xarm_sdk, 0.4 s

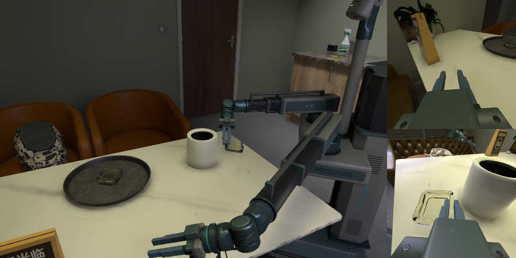R 488 273 66, -21 87 -45, 97 24 0, 10. L 507 977 94, 92 21 -33, 22 -98 0, 28. Camera 232 1427 666, 32 -85 -41, -94 -34 -1
right.set_servo_cartesian([488.2, 273.2, 66.2, 179.4, -63.4, 104.4])
right.set_gripper_position(111)
left.set_servo_cartesian([507.4, 977.3, 94.2, 180.0, -71.0, 12.6])
left.set_gripper_position(299)

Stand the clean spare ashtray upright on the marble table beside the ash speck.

right.set_servo_cartesian([458.2, 335.6, 66.6, 181.7, -63.2, 101.3])
right.set_gripper_position(4)
left.set_servo_cartesian([507.2, 977.4, 94.7, 179.9, -70.9, 12.7])
